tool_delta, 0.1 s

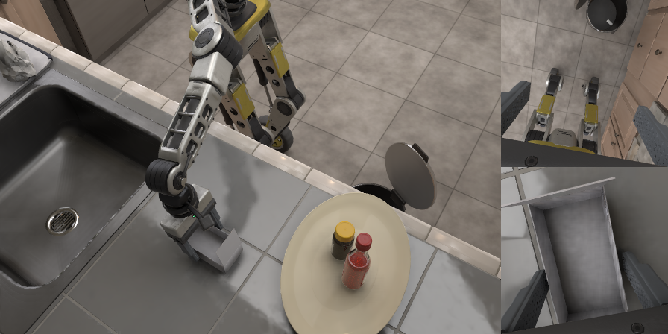R -160 926 460, 22 96 -15, -55 0 -83, 78. L 243 672 1034, 0 100 0, -55 0 -83, 110. Camera 1871, -6 82 57, 100 7 0

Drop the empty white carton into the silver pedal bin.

R500500500500500500497 L500500500
